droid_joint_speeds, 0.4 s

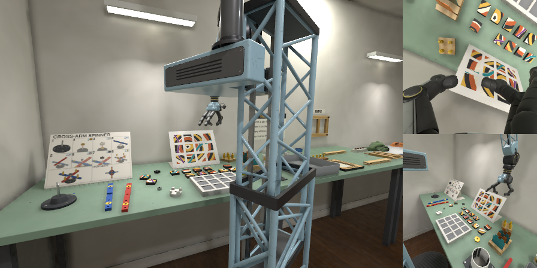R joints 49 51 9 94 -12 35 -124, 587 -480 290, 0 0 -100, 0 100 0, 48, tips 0 -36 158, 30 125 157, 0 34 160, -30 125 157. Torso joints 864. Base. Camera -323 561 392, 70 -70 -12, -70 -71 0

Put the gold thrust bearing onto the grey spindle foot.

[-0.01, 0.01, 0.00, -0.01, 0.00, 0.00, 0.01, 0.68, 0.000, 0.000, 0.000, 0.000, 0.000, 0.000, 0.000, 0.000, 0.000, 0.000, 0.000, 0.000, 0.000, 0.014, 0.000, -0.046]
